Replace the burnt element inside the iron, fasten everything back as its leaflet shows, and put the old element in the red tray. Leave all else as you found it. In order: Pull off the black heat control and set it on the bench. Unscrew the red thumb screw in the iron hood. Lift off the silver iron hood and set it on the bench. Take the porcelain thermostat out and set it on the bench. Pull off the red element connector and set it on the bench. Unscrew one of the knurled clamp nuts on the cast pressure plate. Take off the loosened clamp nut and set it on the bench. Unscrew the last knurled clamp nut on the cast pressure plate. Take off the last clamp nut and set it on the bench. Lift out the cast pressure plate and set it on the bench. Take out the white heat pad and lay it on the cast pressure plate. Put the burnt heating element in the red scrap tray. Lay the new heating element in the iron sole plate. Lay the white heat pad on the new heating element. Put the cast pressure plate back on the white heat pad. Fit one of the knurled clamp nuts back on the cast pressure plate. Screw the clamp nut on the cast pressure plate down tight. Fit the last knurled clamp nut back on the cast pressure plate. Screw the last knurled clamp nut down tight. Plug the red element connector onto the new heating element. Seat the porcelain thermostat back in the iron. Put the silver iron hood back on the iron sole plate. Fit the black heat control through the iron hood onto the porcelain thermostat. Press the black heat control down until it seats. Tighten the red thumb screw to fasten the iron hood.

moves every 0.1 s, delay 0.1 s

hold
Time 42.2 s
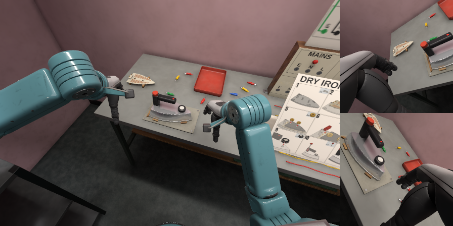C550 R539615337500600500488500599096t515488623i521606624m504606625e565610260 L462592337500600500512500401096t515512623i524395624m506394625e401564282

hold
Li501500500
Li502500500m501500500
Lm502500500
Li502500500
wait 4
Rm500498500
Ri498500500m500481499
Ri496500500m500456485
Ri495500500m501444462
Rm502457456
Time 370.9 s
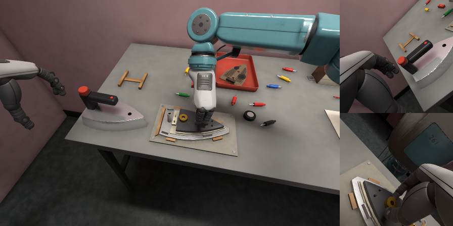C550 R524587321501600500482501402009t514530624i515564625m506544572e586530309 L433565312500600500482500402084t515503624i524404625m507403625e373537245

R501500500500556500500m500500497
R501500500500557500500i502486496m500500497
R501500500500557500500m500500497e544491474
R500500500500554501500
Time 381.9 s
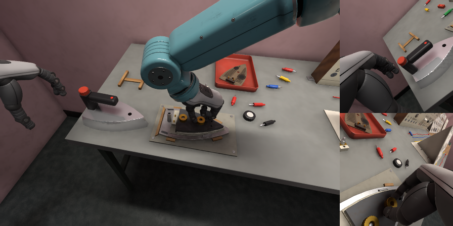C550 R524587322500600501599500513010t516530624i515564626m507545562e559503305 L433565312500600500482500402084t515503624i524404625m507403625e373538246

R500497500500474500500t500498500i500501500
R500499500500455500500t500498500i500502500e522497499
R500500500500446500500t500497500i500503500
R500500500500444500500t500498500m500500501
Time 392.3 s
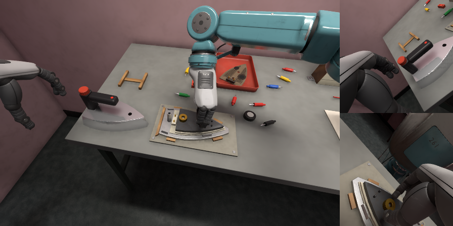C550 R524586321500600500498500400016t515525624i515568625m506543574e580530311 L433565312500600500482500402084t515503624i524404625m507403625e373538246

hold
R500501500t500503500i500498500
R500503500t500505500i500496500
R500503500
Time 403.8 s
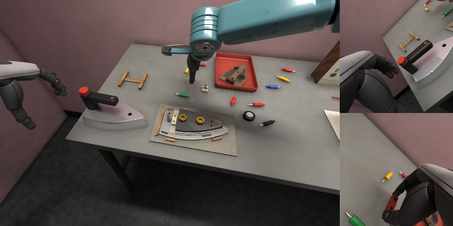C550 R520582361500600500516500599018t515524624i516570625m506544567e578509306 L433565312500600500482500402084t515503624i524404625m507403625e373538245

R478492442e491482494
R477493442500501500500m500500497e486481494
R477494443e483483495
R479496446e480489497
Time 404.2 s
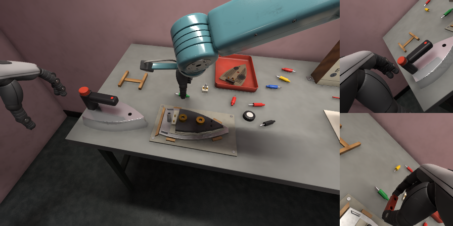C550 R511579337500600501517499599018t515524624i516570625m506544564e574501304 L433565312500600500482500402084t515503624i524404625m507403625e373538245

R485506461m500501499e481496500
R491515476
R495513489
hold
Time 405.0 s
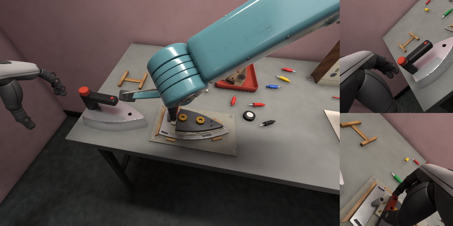C550 R506582325500600500517500599018t515524624i516570625m506545563e567501304 L433565312500600500482500402084t515503624i524404625m507403625e373538245

R498502501501503499500
R498503501501503499500
R499504500t502515496i501485496
R500506500
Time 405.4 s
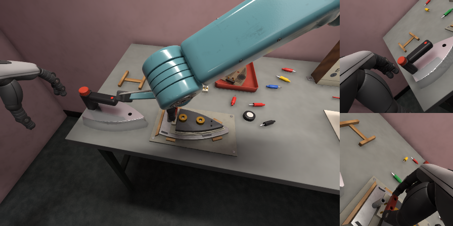C550 R506583325501600501520499598018t515524624i516570625m506545563e565502305 L433565312500600500482500402084t515503624i524404625m507403625e373538245

R500507500e501508504
R500506500e502511505
R500505500e503511505
R500505500e500510504
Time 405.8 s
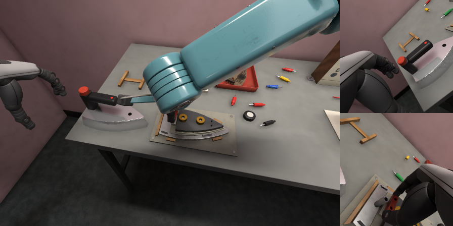C550 R506586325501600501520499598018t516524624i515570625m506545563e566506306 L433565312500600500482500402084t515503624i524404625m507403625e373538245

R500506500e499507503
R500506500e498504502
R500506500
R500506500
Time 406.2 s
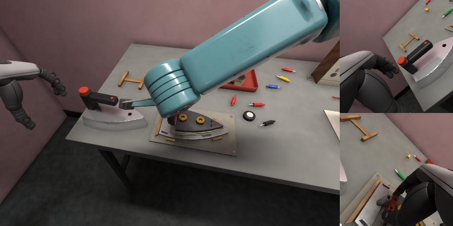C550 R506588325501600501520499598018t516524624i515570625m506545563e565508307 L433565312500600500482500402084t515503624i524404625m507403625e373538245

R500506500
R500505500
hold
R500500500
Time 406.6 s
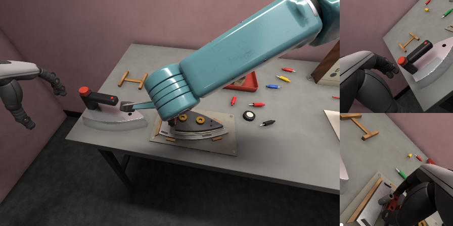C550 R506590325501600501520499598018t516524624i515570625m506545563e565509308 L433565312500600500482500402084t515503624i524404625m507403625e373538246

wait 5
Rt500509498i501491498
Rt500502500i500498500
Rt500499500i500501500
Rt500498500i500501500
R500500500t500498500i500502500
R500498500t500498500i500502500
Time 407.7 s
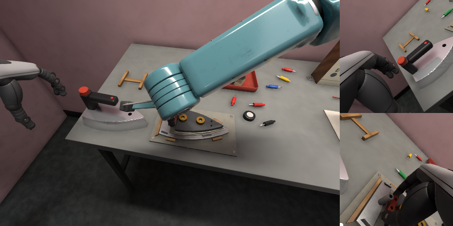C550 R506589325501600501520499598021t516522624i515572625m506545563e565509308 L433565312500600500482500402084t515503624i524404625m507403625e373538245

R500489500t500495500i500505500m500499503
R501477501m500499506
R505463506
R510457513m500500506
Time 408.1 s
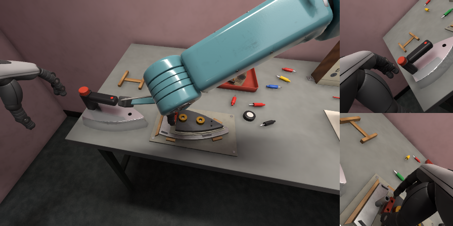C550 R506585325501600501520499598026t516518624i514576625m506544565e567506307 L433565312500600500482500402084t515503624i524404625m507403625e373538245

R520475528i501501500m500500506e528490492
R530499541500499500500e531505497
R536514547t499499500m500500503e533515500
R537518548500499500500e529519501
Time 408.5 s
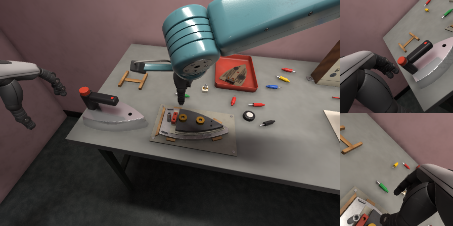C550 R516575339501600500519499598029t516517624i515577625m506544573e581505304 L433565312500600500482500402084t515503624i524404625m507403625e373538246

R536518547500499500500e523518501
R535518545e519517500
R529516538
R522512528
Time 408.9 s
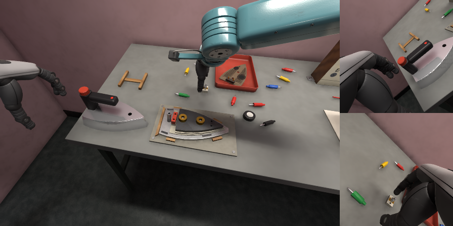C550 R529582356501600500518500598029t515516624i515578625m506544574e588510304 L433565312500600500482500402084t515503624i524404625m507403625e373538245

R512506515
R504502506
hold
R499500500500499500500
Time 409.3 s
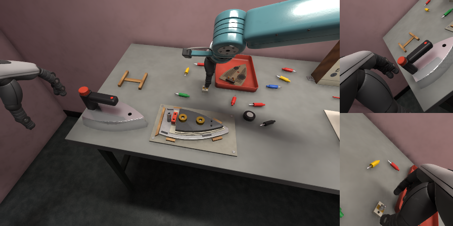C550 R534585364501600500518500598029t515516624i515578625m506544574e590514305 L433565312500600500482500402084t515503624i524404625m507403625e373538245

hold
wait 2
Rt500504500i500496500
R500502500
R500510499t500500501i500499500
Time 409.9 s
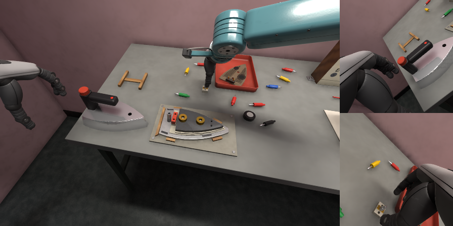C550 R534585364501600500517500599027t515518624i515576625m506544574e590514305 L433565312500600500482500402084t515503624i524404625m507403625e373538245

R499519499500500501500t500504500i500497500
R499524499t500501500i500499500
R499524500t500505499i500496499e497511504
R500516500t501510498i501490498m500500497e498505502
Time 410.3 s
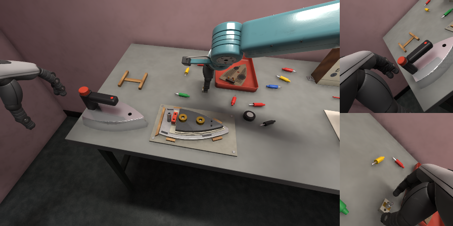C550 R534593364500600500517500599023t515521624i516573625m506544574e590519306 L433565312500600500482500402084t515503624i524404625m507403625e373538245

Rt500502500i500498500m500500501
Rt500506499i500495499m500500499
Rt499494501i499506501m500500502
hold
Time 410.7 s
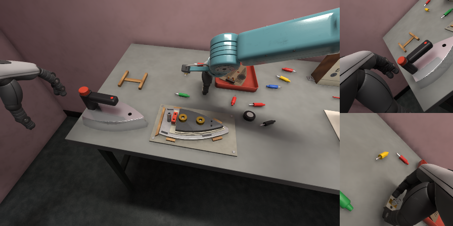C550 R534596364500600500517500599014t515526623i516568624m506543573e589519307 L433565312500600500482500402084t515503624i524404625m507403625e373538245

Rt500501501i500499501
R500500500500499500500i500497501
hold
Rt500505500i500495500
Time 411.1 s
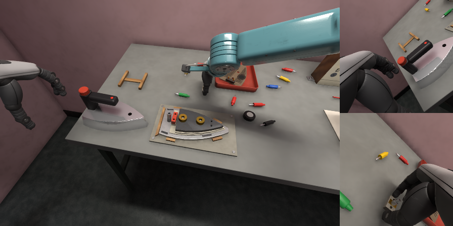C550 R534596364500600500517500599017t515525624i515570625m506543574e590519306 L433565312500600500482500402084t515503624i524404625m507403625e373538245

Rt500505500i500494500
Ri500494500
Rt500502499i500496499
Rt500507498i501491497m500500498
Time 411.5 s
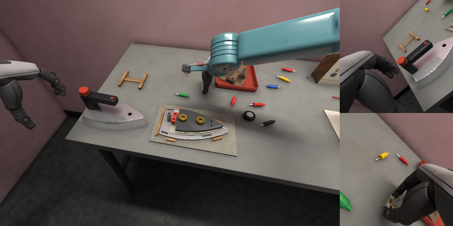C550 R534596364500600500516500599011t515529625i515567626m506543574e590519306 L433565312500600500482500402084t515503624i524404625m507403625e373538245

Rt501513496i502485495m500500497
Rt501516495i502484495
R500495500m500500497
R500484500m500500497
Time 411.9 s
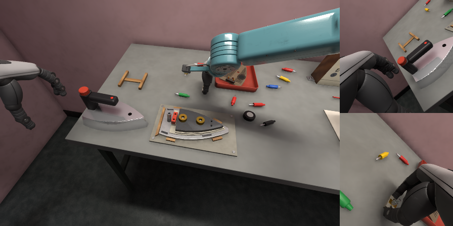C550 R534595364500600500516500599010t515530624i515565625m506544571e590519306 L433565312500600500482500402084t515503624i524404625m507403625e373538245

R499472491m500500497
R498467474m500500497
R497473456500501500500e512478487 Le500501500
R497487443m500500497e510482488
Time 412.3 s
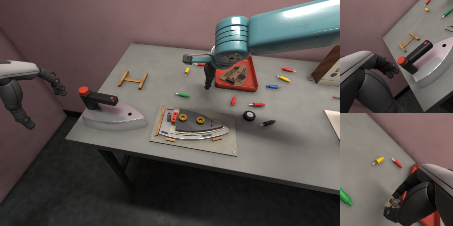C550 R533583354499600501517499599010t515530624i515565625m507544568e594511302 L433565312500600500482500402084t515503624i524404625m507403625e373538245

R496498436e508488491
R496503434499501499500m500500497e504491495
R497504442e497495499
R498505456e495496501
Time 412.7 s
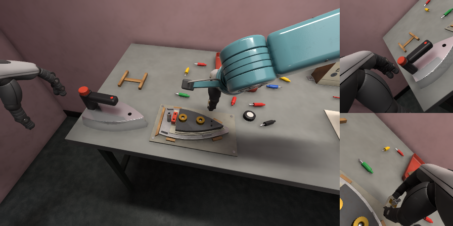C550 R532583327500600501518499598010t515530624i515565625m507544564e596507300 L433565312500600500482500402084t515503624i524404625m507403625e373538246

R498504472m500501498
R499503487
hold
hold
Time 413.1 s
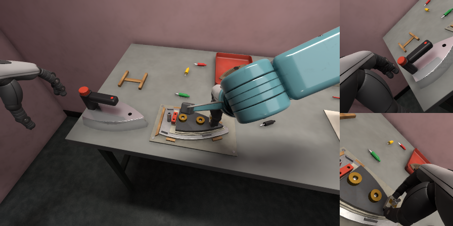C550 R532585320500600500518500598010t515530624i515565625m507545563e594507300 L433565312500600500482500402084t515503624i524404625m507403625e373538246

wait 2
R500501500500500501500
R500503500500500502500
R500504500
R500505500
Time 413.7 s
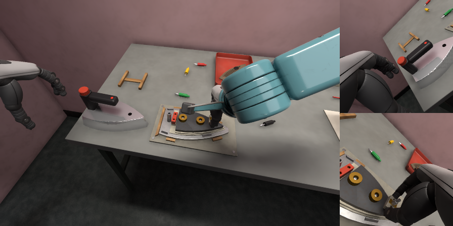C550 R532585320499600500518500598010t515530624i515565625m507545563e595508300 L433565312500600500482500402084t515503624i524404625m507403625e373538246

R500504500
R500504500
R500505500
R500505500
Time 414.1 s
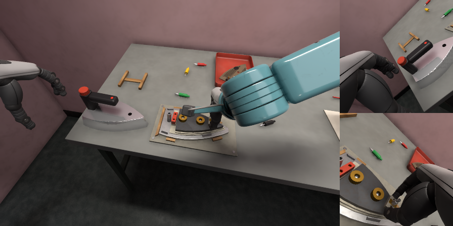C550 R532587320498600500518500598010t515530624i515565625m507545563e595509301 L433565312500600500482500402084t515503624i524404625m507403625e373538246

R500505500
R500499500
R500499500
hold
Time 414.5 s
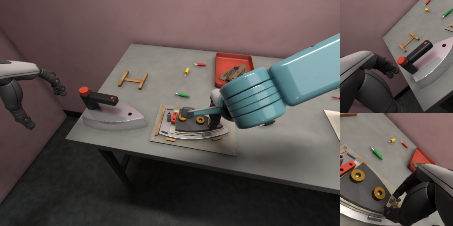C550 R532587320498600500518500598010t515530624i515565625m507545563e595509301 L433565312500600500482500402084t515503624i524404625m507403625e373538246

hold
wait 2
Rt500509498i501492498
Rt500501500i500499500
Rt500499500i500501500
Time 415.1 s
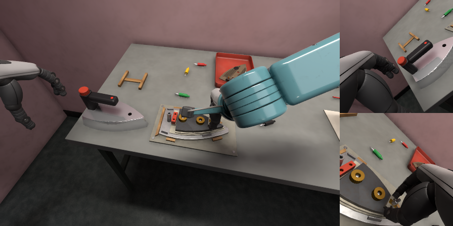C550 R532587320498600500518500598011t515529624i515566625m507545563e595509301 L433565312500600500482500402084t515503624i524404625m507403625e373538246

Rt500499500i500501500
Rt500498500i500502500
R500499500t500498500i500502500
R500492500500500499500t500494500i500505500m500499504
R500487500500500498500m500498507
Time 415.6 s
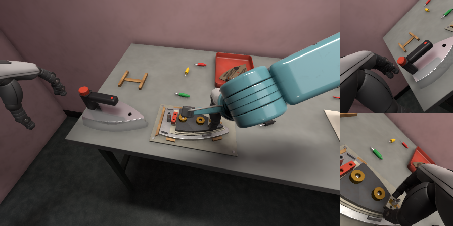C550 R532586320499600500518500598016t515525624i515569625m507544563e595508301 L433565312500600500482500402084t515503624i524404625m507403625e373538246

R500490500m500499509
R500496500
Rm500501505
hold
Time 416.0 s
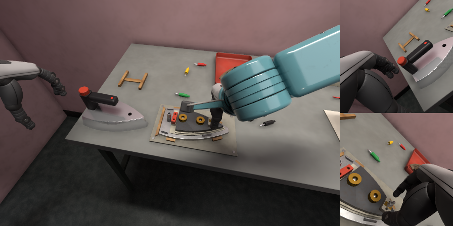C550 R532584320500600500518500598021t515522624i515572625m507543572e595507300 L433565312500600500482500402084t515503624i524404625m507403625e373538246

hold
Rt500505500i500495500
hold
R500500501i500495500
Rt500504500i500494500
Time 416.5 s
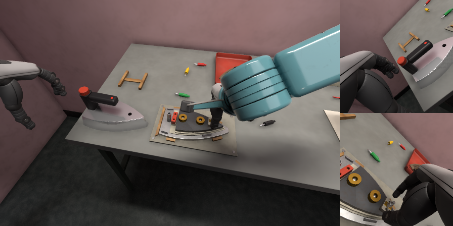C550 R532584320500600500518500598016t515525624i515568625m507544574e595507300 L433565312500600500482500402084t515503624i524404625m507403625e373538246

R500500500t500504500i500494500
Ri500494500
Rt500504500i501494500
Rt500504500i501494500
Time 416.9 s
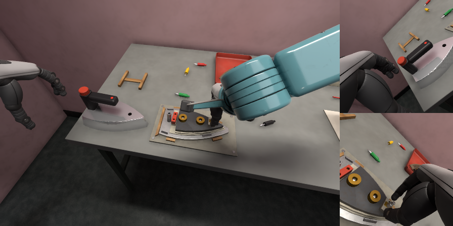C550 R532584320500600500518500598009t515529624i515562626m507544574e595507300 L433565312500600500482500402084t515503624i524404625m507403625e373538246

Rt500504500i501494500
Rt500504500i501494500
R500501500t500504500i501494500
R500504500t500504500i500498500
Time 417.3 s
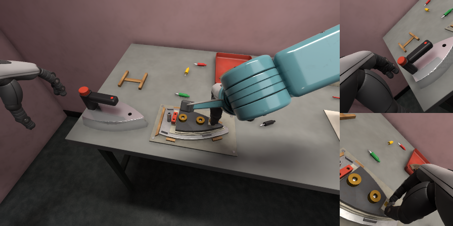C550 R532584320500600500518500598002t515533624i516556626m507544574e595507300 L433565312500600500482500402084t515503624i524404625m507403625e373538246

R500506500t500504500i500500499
R500507500t500503499i501492498
R500507499t501509497i502488496m500500498
R501509499t502515494i503483493m500500497
